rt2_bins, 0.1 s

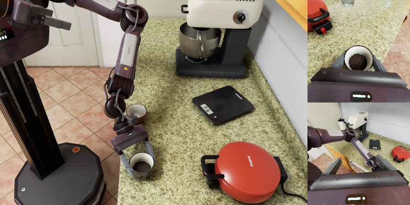R 320 56 442, 18 84 -51, 98 -18 6, 110. L 634 55 40, 76 -20 -62, -26 -97 0, 78. Camera 962 -299 762, -46 57 -68, 77 64 2

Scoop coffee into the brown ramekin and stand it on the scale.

0 128 128 128 128 128 128 0 125 137 132 128 128 128 98
